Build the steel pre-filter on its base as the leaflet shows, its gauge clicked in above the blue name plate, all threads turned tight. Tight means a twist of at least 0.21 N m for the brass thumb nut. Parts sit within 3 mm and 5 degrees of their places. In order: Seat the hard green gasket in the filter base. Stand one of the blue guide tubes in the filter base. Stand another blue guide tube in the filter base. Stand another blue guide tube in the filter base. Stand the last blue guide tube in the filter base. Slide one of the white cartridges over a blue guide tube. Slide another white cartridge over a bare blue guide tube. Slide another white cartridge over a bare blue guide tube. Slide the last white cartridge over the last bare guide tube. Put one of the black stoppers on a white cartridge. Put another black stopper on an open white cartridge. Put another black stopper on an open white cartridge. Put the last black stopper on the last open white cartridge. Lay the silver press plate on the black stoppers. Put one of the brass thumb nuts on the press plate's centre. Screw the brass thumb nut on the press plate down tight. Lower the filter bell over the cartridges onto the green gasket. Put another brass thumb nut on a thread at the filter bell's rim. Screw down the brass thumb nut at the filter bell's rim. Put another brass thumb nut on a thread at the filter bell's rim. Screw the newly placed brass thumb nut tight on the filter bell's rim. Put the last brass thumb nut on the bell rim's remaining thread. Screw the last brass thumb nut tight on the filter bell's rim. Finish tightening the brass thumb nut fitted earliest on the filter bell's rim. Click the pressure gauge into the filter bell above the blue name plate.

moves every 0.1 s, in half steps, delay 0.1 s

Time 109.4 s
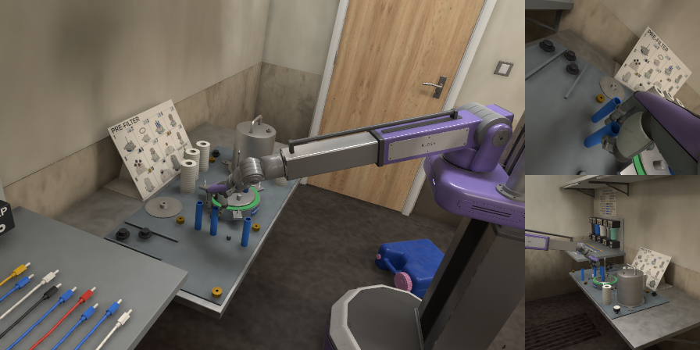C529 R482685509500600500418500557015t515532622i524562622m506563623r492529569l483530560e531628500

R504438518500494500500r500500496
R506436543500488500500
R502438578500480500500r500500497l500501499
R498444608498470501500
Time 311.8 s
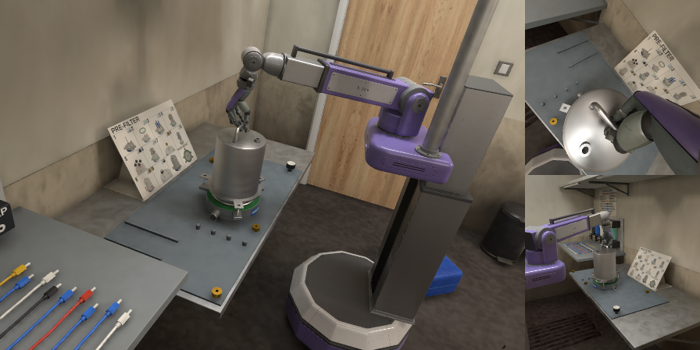C529 R498624554549587493414550511000t517546620i518563623m504559622r488559619l472557608e523570563

hold
R501492502
R500492500501502502500
R500496500
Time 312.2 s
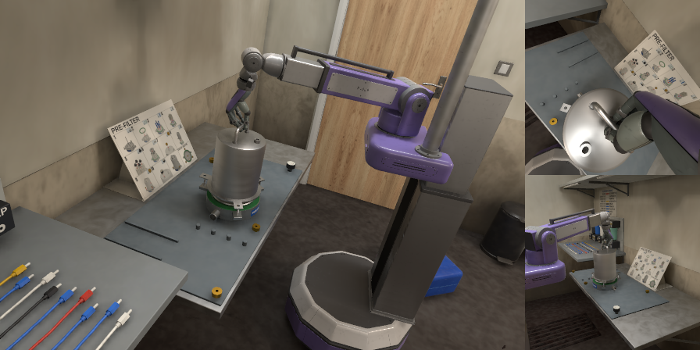C529 R498625554549587493414550511000t517546620i518563623m504559622r488559619l472557608e523570563

R501498502
R502500504
R501500502
R501500502
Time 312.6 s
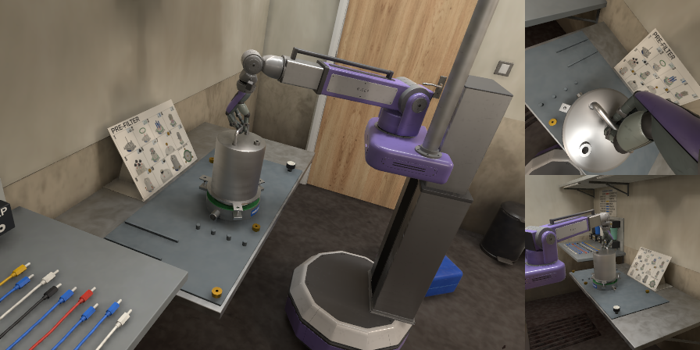C529 R498627554549587493414550512000t517546620i518563623m504559622r488559619l472557608e523572563

R501500502
R499500503
R497500503
R495500504
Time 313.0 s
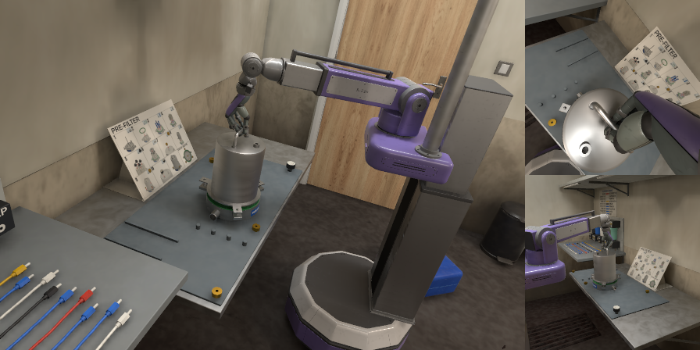C529 R498629554549587493414550512000t517546620i518563623m504559622r488559619l472557608e523574563

R496500506
R495500504
R497500503
R497500503
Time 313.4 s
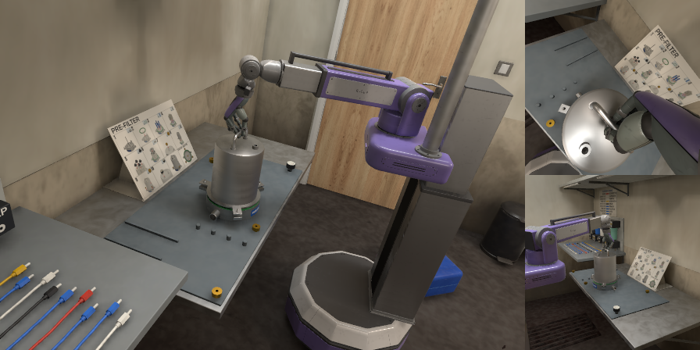C529 R497631555549587493414550512000t517546620i518563623m504559622r488559619l472557608e522575563

R500500504
R501500502
R503500501
R503504501
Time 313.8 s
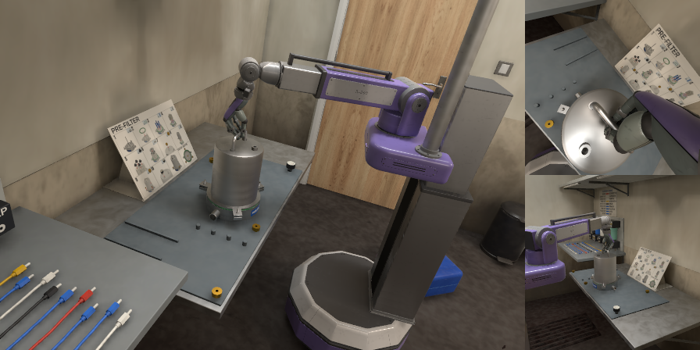C529 R496633555549587493414550512000t517546620i518563623m504559622r488559619l472557608e521577563

R503508501r500496499
R501488502
Ri502480493m500494497
hold
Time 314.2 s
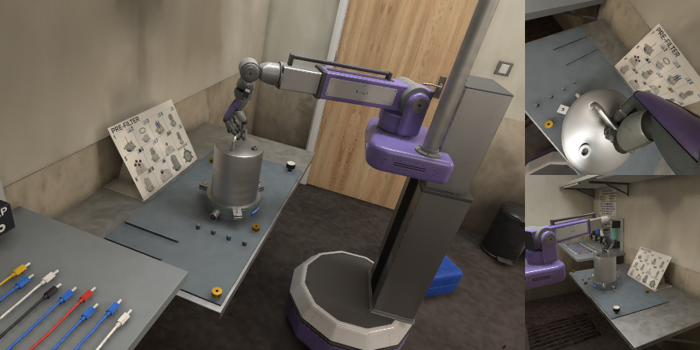C529 R496633555549587493414549512000t517546620i518562622m504557622r488558619l472557608e521577563

hold
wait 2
R503496501500498500500t500517491i498489497m500496498r500498499
Rt499500500i499500500m500499500r500499500
R503496501t500499500i500501500m500501500r500501500l500501500
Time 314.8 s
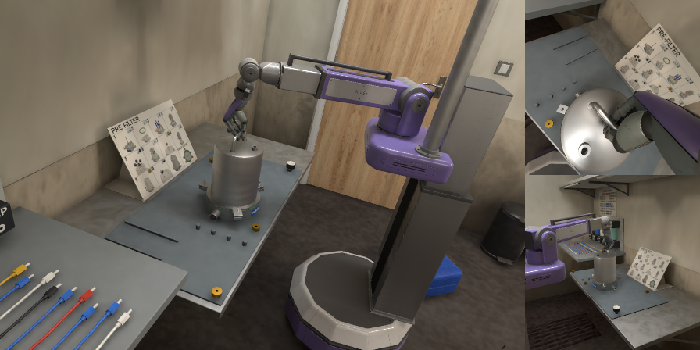C529 R496633555549587493414550512000t519546620i521562623m504558622r488558619l472557608e521577563

R503496501500500500500m500501500r500501500
Rt500500499i501500500m500501500r500501500l500502500
Rt500499500i501500500m500501500r500501500l500502500
Rt500495500i501504500m500505500r500505500l500505500
